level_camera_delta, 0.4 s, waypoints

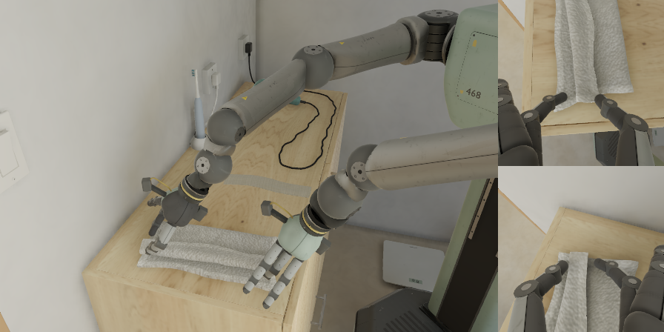R -215 614 673, -61 79 -6, -10 0 99, 39, tips 0 -29 145, 23 103 129, 0 28 147, -23 103 129. L 49 615 605, -45 87 21, 39 -1 92, 42, tips 0 31 145, 23 -103 129, 0 -29 147, -23 -103 129. Camera 655, 0 53 85, 100 0 0

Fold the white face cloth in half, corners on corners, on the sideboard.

R502467510501495498501t500499500i500500500m500501500r500499501 L487509507500500500501t500500500i500500500m500499500r500500500
